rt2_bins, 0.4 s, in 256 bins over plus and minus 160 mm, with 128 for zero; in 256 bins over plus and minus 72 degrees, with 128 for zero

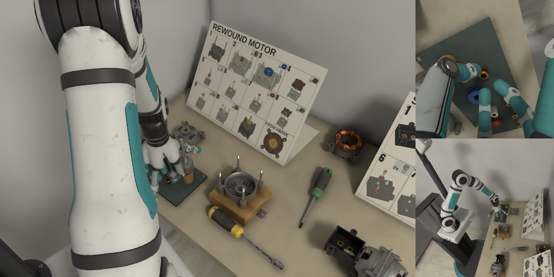R 307 390 47, 0 0 -100, -37 93 0, 27, tips 0 -22 146, 113 -37 129, 12 17 147, -12 17 147, -113 -37 129. Base. Camera 70 -178 817, 39 57 -73, 79 -61 -6

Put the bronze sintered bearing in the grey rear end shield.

0 129 128 113 128 128 128 212 128 128 128 128 128 128 128 128 128 128 128 128 128 128 128 128 128 128
